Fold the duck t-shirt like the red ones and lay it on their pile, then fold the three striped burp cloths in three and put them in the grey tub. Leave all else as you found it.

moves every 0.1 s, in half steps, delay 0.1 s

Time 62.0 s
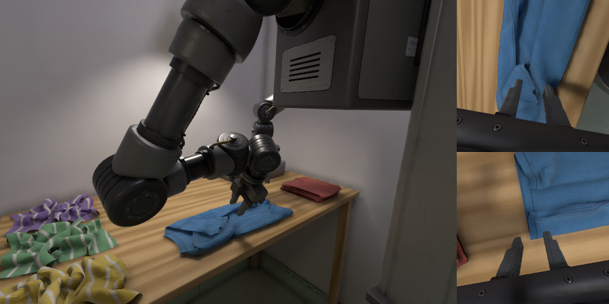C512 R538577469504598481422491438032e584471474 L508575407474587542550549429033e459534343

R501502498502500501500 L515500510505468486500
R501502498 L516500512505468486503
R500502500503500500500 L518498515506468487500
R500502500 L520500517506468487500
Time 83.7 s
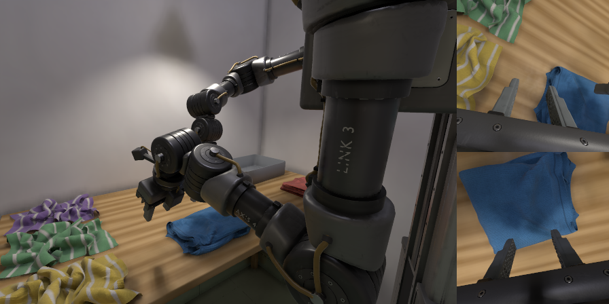C512 R482572418493600494422491438056e515474467 L456565380465583544563486576044e535548313

R517500509 Le494500508
R502500499 L498500499e489502493
R515504502500500500503 L484496490502498499500e484500501
R541506511 L472488492503496497500
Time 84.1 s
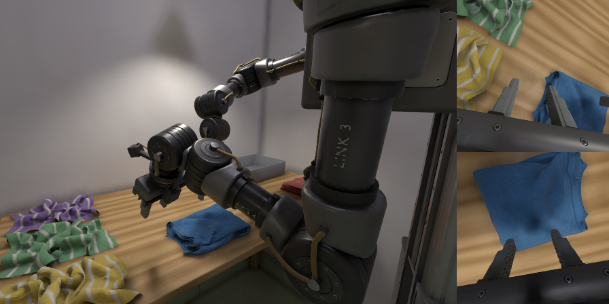C512 R487572420493600494422491438056e517475471 L454564380464582544562485577044e535547317

R542506514 L479486498501496498500
R520504511 Le476502490
Le478504484
R513504500500500500500 L489500493502498499500
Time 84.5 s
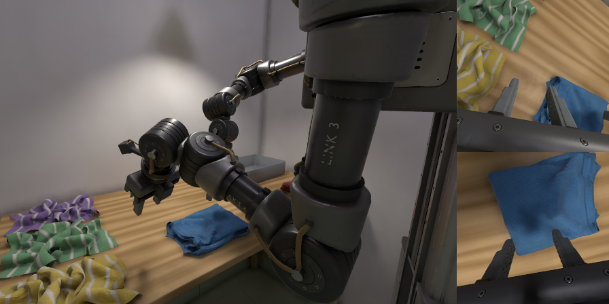C512 R493574422493600494422490438059e521476475 L451561380464582545560483578044e531547320

R537512505 L476492491501496498500e478498509
R550518514499500502500 L474488496501494498500e470498511
R546518515 L479490500501496498500e476498511
R528512510 L487494500
